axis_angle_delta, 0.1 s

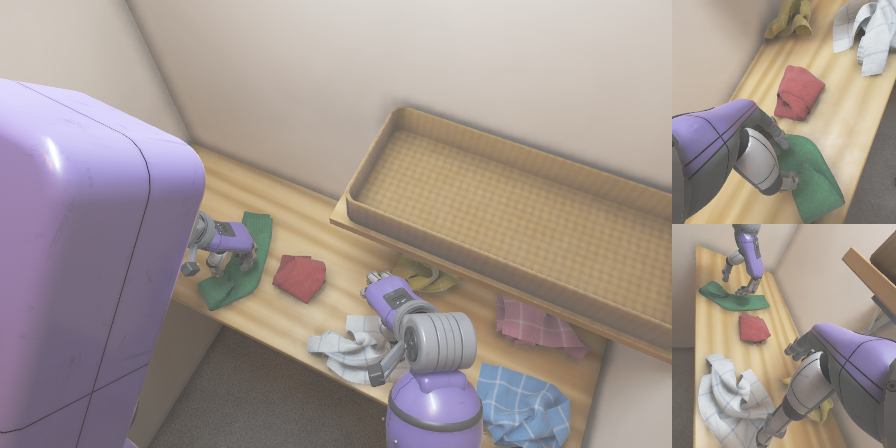R 380 -131 963, 0 0 -100, 65 76 0, 96, tips 15 -12 123, 21 106 124, 4 107 125, -13 107 122. L 382 188 869, -24 16 -96, -79 54 28, 32, tips 15 -23 124, 21 -70 125, 4 -70 125, -13 -71 122. Base. Camera 132 -212 1748, 42 26 -87, 44 -90 -5

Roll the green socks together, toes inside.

right position: 0.0 0.0 0.0; thumb: 0.0 0.0 0.0; index: 0.0 0.0 0.0; middle: 0.0 0.0 0.0; ring: 0.0 0.0 0.0
left position: -0.9 0.6 0.1; rotation: -0.54 -0.84 0.00 6.3; gripper: 3.3; thumb: 0.0 0.1 0.0; index: 0.0 0.0 0.0; middle: 0.0 0.0 0.0
base: 0.0 0.0 0.0
